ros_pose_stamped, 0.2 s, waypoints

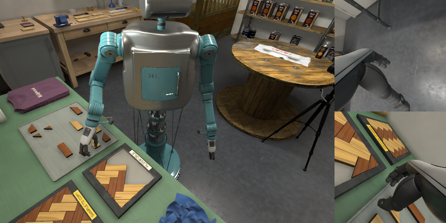R 307 -369 865, 0 0 -100, 86 -52 0, 45, tips 15 17 124, 24 77 126, 7 77 125. L 152 391 575, -34 24 -91, -94 -1 34, 96, tips 15 12 123, 21 -106 124, 4 -106 125. Base. Camera 937 -99 1680, -74 13 -66, 12 99 7
right_pose: {position: {x: 0.3067, y: -0.3691, z: 0.8647}, orientation: {x: -0.871, y: -0.491, z: 0.001, w: 0.002}}
right_gripper: {position: 0.0450}
right_thumb: {thumb_x: 0.0154, thumb_y: 0.0168, thumb_z: 0.1244}
right_index: {index_x: 0.0243, index_y: 0.0769, index_z: 0.1258}
right_middle: {middle_x: 0.0068, middle_y: 0.0765, middle_z: 0.1254}
left_pose: {position: {x: 0.1520, y: 0.3910, z: 0.5755}, orientation: {x: 0.678, y: -0.704, z: -0.208, w: 0.038}}
left_gripper: {position: 0.0960}
left_thumb: {thumb_x: 0.0152, thumb_y: 0.0120, thumb_z: 0.1231}
left_index: {index_x: 0.0212, index_y: -0.1057, index_z: 0.1242}
left_middle: {middle_x: 0.0041, middle_y: -0.1062, middle_z: 0.1253}
base: {forward: 0.0000, left: 0.0000, turn_left: 0.000}

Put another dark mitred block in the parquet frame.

right_pose: {position: {x: 0.3074, y: -0.3685, z: 0.8640}, orientation: {x: -0.871, y: -0.490, z: 0.002, w: 0.001}}
right_thumb: {thumb_x: 0.0146, thumb_y: 0.0162, thumb_z: 0.1244}
left_pose: {position: {x: 0.1510, y: 0.3906, z: 0.5755}, orientation: {x: 0.678, y: -0.704, z: -0.208, w: 0.039}}
base: {forward: 0.0234, left: 0.0133, turn_left: -0.215}
